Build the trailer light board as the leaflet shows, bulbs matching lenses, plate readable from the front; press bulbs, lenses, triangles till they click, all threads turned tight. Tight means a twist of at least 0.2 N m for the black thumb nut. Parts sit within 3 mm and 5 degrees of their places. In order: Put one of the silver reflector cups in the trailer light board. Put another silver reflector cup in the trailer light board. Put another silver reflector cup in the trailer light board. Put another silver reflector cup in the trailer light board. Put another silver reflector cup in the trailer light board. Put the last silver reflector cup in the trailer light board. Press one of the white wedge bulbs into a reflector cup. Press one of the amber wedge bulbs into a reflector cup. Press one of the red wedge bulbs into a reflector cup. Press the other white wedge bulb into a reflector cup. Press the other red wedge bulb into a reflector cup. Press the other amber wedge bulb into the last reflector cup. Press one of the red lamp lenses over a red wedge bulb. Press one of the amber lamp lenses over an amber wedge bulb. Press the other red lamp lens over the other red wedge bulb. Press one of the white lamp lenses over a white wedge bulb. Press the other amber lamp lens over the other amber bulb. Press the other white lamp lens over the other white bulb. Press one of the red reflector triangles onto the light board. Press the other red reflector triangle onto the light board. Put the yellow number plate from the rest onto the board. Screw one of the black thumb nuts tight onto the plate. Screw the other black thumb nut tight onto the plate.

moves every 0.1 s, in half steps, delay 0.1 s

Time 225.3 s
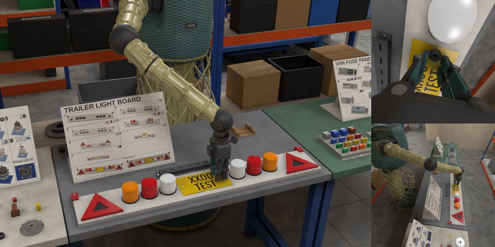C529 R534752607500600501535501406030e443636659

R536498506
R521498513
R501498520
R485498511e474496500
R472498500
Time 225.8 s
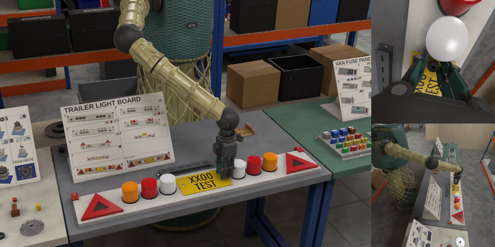C529 R539752610500600500535500406030e447635659

R467498498
R464498494
R479498487
R497496481
R517496490
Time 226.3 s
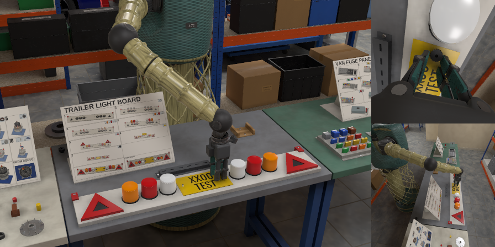C529 R533752606501600500535500406029e442635659

R530498499e522510500
R539498505
R536496508
R519496512
R502496518
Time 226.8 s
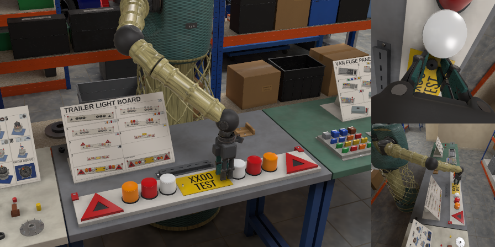C529 R539752608499600501535501406029e447637659

R485496511
R472498500
R467498497
R464498494e474500500
R477496487e487506501
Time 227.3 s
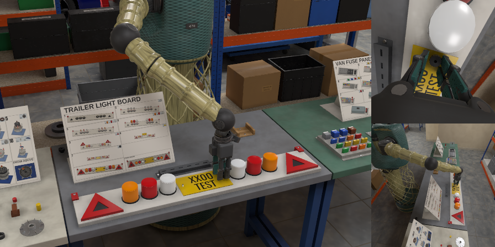C529 R535752608501600499535499406030e444634659

R496496483e506508500
R516498491e517508500
R530500501
R541500505
R536500506
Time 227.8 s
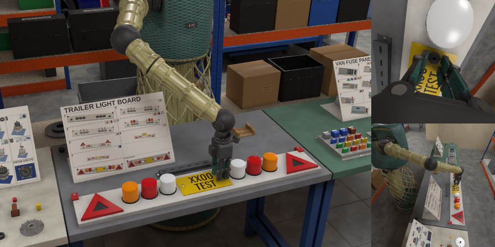C529 R536752607500600501535501406030e444636659

R519500512
R501500520
R485500511e474496500
R474500500
R467498498
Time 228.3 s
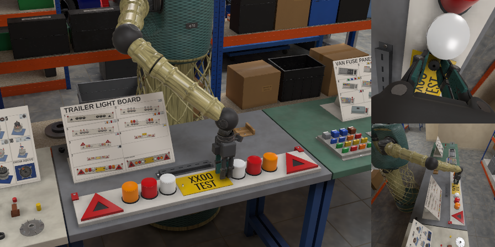C529 R538752609500600499535499406030e446635659

R462498493
R477498487
R498498484
R517498490
R530500499e523508501
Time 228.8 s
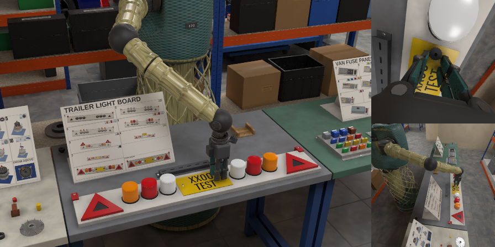C529 R533752606500600500535500406030e442635659

R539500505e528506500
R537498504e523504501
R523498501
hold
R507498494
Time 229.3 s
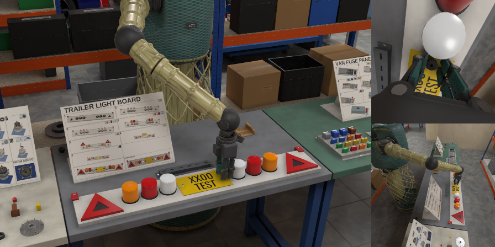C529 R539752608499600501535501406030e448637659

hold
R508500497
R503500508
R496500516
R481500510
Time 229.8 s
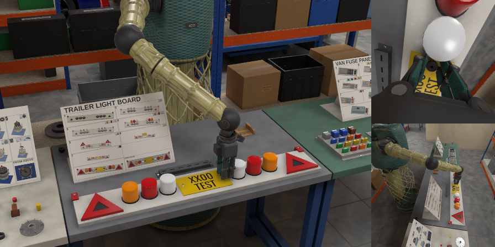C529 R540752610500600500535500406028e448636659

R470498499
R463498496
R464498494
R481498488e491506501
R500498485e506516500
